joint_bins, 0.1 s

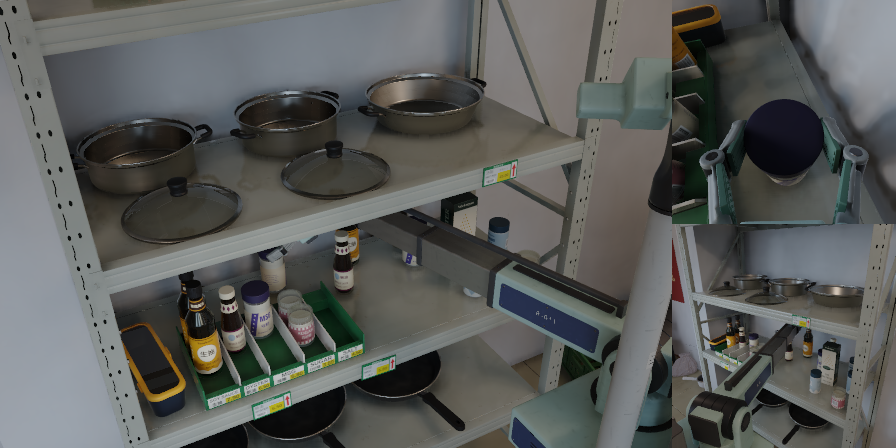R joints -17 91 184 183 53 -63 -70, 893 430 127, 23 81 -53, 96 -27 0, 67. Torso joints 627. Base. Camera -533 889 1075, 78 -36 -51, -44 -89 -5

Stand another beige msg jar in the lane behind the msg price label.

126 129 126 126 124 135 135 153 128 128 128 128
